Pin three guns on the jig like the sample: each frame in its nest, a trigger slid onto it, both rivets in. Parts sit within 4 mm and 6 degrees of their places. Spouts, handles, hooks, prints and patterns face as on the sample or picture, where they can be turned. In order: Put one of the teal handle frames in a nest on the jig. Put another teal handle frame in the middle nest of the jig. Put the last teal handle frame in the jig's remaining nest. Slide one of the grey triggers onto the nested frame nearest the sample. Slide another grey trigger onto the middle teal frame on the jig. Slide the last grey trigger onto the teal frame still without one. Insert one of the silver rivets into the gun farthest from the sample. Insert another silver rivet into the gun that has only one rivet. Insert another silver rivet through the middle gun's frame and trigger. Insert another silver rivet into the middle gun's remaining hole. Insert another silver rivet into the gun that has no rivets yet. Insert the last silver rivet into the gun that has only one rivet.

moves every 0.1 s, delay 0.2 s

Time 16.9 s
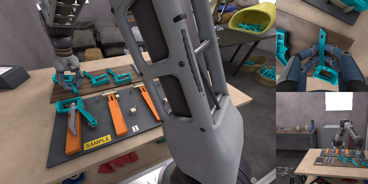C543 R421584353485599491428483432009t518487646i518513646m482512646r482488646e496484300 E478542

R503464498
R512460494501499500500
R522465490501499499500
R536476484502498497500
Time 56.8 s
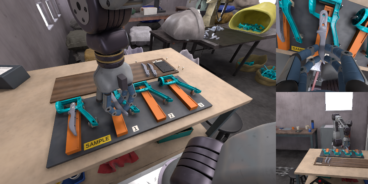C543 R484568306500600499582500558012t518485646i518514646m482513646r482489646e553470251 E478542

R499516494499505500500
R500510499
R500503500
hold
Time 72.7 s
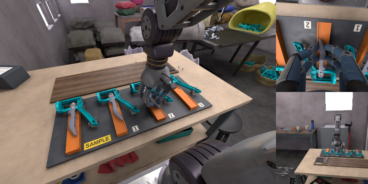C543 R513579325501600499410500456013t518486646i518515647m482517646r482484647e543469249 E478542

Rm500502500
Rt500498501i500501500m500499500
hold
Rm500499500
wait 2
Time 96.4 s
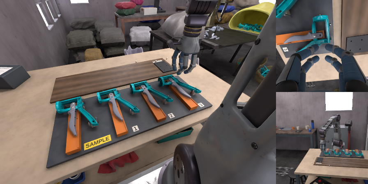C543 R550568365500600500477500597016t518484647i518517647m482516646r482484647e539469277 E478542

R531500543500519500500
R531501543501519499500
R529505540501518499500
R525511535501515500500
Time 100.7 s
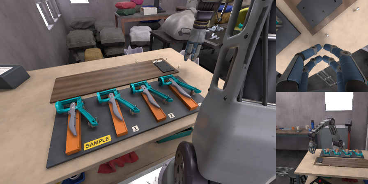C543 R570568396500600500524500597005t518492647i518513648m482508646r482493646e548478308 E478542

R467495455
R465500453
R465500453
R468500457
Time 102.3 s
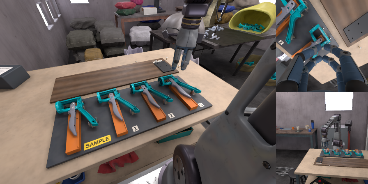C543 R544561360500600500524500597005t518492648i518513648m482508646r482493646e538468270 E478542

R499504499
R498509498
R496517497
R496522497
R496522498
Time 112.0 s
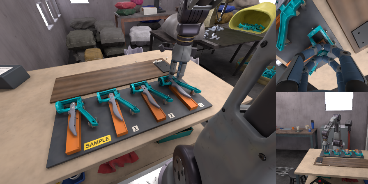C543 R542574358500600500524500597005t518492647i518512647m482508646r482493646e538468273 E478542

R500502500
R500503500
hold
R500501500
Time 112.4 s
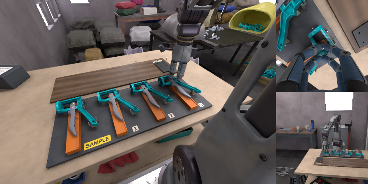C543 R542574358500600500524500597005t518492647i518512647m482508646r482493646e538468273 E478542

hold
hold
R500501500
R500502500t500502499i500497499
Rt500501500i500499500
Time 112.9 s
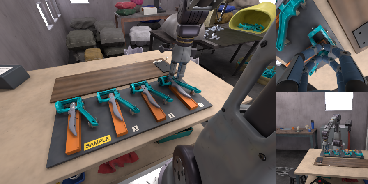C543 R542575358500600500524500597005t518492647i518512647m482508646r482493646e538469273 E478542

Rt500499500i500501500m500501500r500499500
hold
Rt500499500i500501500m500502500r500498500
Rt500499500i500501500m500502500
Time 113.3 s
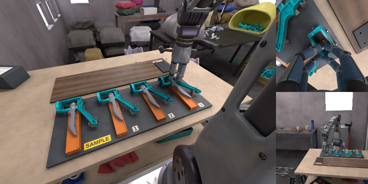C543 R542575358500600500524500597007t518491648i518513648m482508646r482492646e538469274 E478542

Rt500497500i500503500m500504500r500496500
Rt500493499i500506499m500507500r500493500
Ri500504499m500506500
Rt500496499i500501499
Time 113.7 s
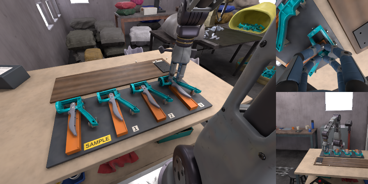C543 R542575358500600500524500597011t518489648i518515648m482511646r482490646e538469274 E478542

Ri500498500
Ri500498500
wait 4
R500495501
R499488504500499500500
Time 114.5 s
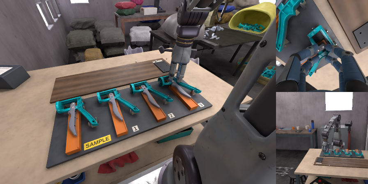C543 R542575358500600500524500597017t518483647i518516647m482516646r482484646e538469274 E478542

R498483516500496500500
R496483529499492500500
R494489544499488500500t500501500
R492495553500484500500
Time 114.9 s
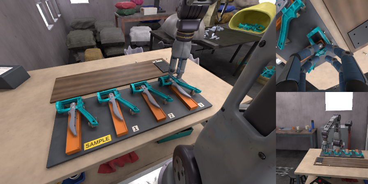C543 R541571362500600500520500598017t518483647i518516647m482516646r482484646e538469274 E478542

R491500558500483500500
R491500559501483500500
R492500559501483500500
R492500559501482500500
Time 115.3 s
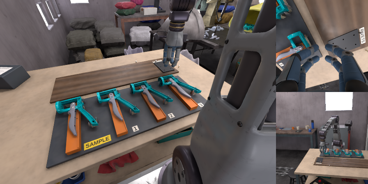C543 R538568383500600499499501600016t518484647i518516647m482516646r482484646e538472291 E478542

R492502558500483500500
R492504555500484500500
R493511545501487500500
R495518533501490500500
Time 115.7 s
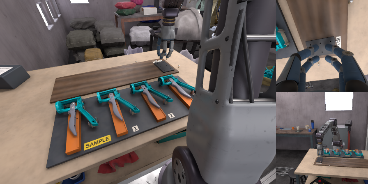C543 R535569406500600499476501597016t518484647i518516647m482516646r482484646e537480312 E478542

R498520518
R499517508500498500500
R500509501
hold
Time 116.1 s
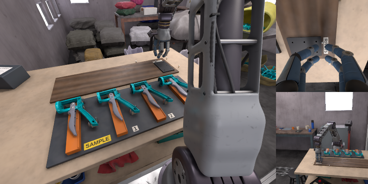C543 R533575418500600499465501593016t518484647i518516647m482516646r482484646e536488326 E478542

hold
hold
hold
R499503500
R498506499
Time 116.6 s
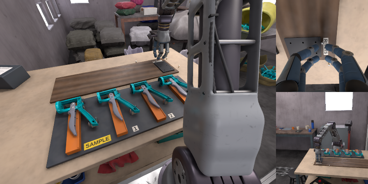C543 R533577418500600499464501593016t518484647i518516647m482516646r482484646e536489327 E478542

R497510499
R497511499501500500500
R498511500
R500508500
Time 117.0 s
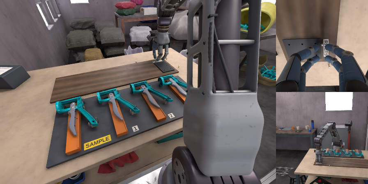C543 R532580418500600500464500593016t518484647i518516647m482516646r482484646e535489327 E478542

R500505500
hold
hold
Rt500502500i500498500m500499500r500501500
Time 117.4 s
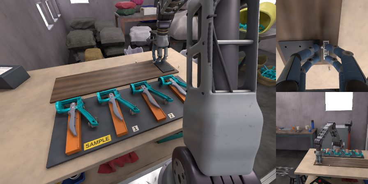C543 R532583418500600500464500593016t518484647i518516647m482516646r482484646e535489328 E478542

Rt500505500i500494500m500496500r500504500
hold
Rt500505500i500494500m500496500r500504500
Rt500505500i500494499m500496500r500504500
Rt500499500i500499499m500496500r500504500
Rt500499499m500496500r500504500
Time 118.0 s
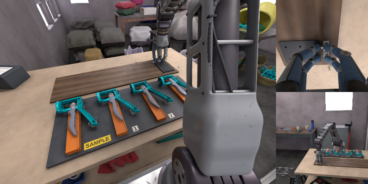C543 R532583417500600500464500593007t518489647i518512647m482512646r482488646e535489327 E478542

Rt500499499m500495500r500504500
Rr500504500
Rt500501499i500498499m500499499r500501499
Rm500500499r500500499
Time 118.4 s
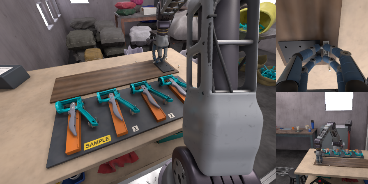C543 R532583417500600500464500593008t518488647i518512647m482508646r482492646e535489327 E478542

Rt500502499r500501499
Rt500502500r500501500
Ri500498500m500499500
hold
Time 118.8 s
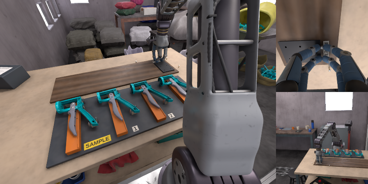C543 R532583417500600500464500593007t518488646i518511646m482508646r482493646e535489327 E478542

hold
R500494500
R500487500
R500474500
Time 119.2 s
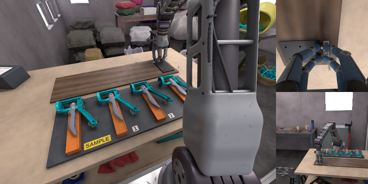C543 R532583417500600500464500593007t518489647i518511647m482508646r482493646e535489327 E478542

R500466499
R499460494
R496462486
R491471470
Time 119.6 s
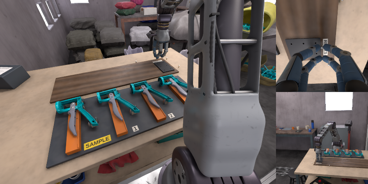C543 R532574417500600500464500593007t518489647i518511647m482508646r482493646e535488325 E478542

R487483456
R485493446
R484498443
R483500441
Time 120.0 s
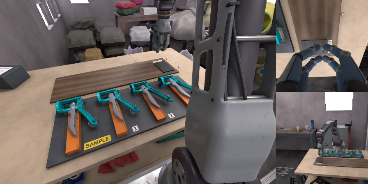C543 R529562407500600501464499593007t518489647i518511647m482508646r482493646e534481314 E478542

R483500441
R483500441
R484500442
R484500441
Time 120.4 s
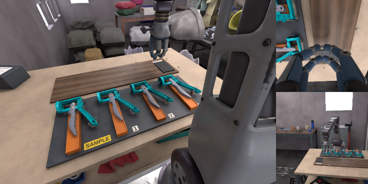C543 R522561384500600501464499593007t518489647i518511647m482508646r482493646e534472293 E478542

R484500442
R484500446
R486500453
R490500466
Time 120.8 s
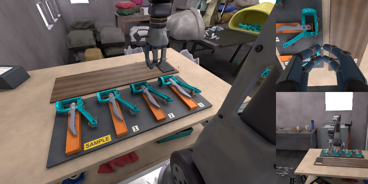C543 R516561360500600501464499593007t518489647i518511647m482508646r482493646e536468272 E478542

R494500479
R497500491
R499500496
hold
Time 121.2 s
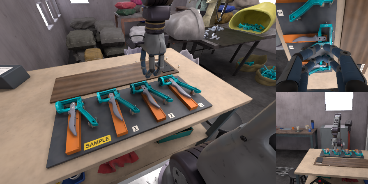C543 R512561345500600501464499593007t518489647i518511647m482508646r482493646e539468259 E478542

hold
hold
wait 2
R500504500
R499509499
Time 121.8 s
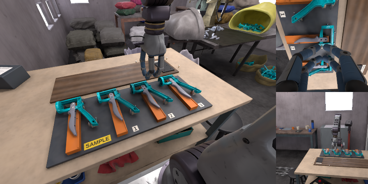C543 R511561344500600500464500593007t518489647i518511647m482508646r482493646e539468259 E478542

R498517498
R497522497
R497522498
R498517499
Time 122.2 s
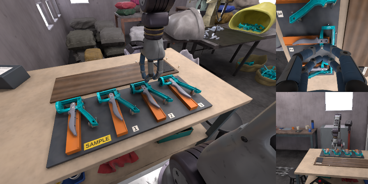C543 R511566344500600500464500593007t518489647i518511647m482508646r482493646e539468260 E478542

R500512500
R500509500
R500506500
R500505499
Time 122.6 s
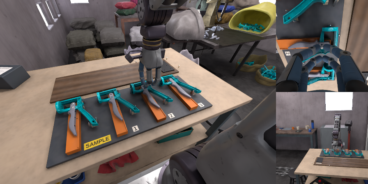C543 R510573343500600500464500593007t518489647i518511647m482508646r482493646e538468262 E478542

hold
hold
hold
R500501501
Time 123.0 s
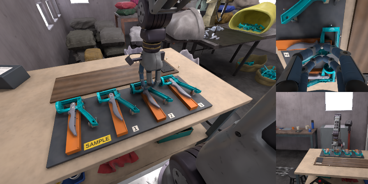C543 R510574343500600500464500593007t518489647i518511647m482508646r482493646e537468263 E478542

R500502501t500501500
Rt500501500i500499500m500499500
R501501500t500499500i500501500m500501500r500499500
hold
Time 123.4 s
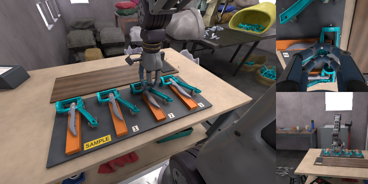C543 R510575343500600500464500593007t518488647i518511647m482508646r482493646e537468264 E478542

Rt500499500i500501500m500502500r500498500
Rt500498500i500502500m500502500r500498500
Rt500497500i500504500m500504500r500496500
Rt500496500m500507500r500493500
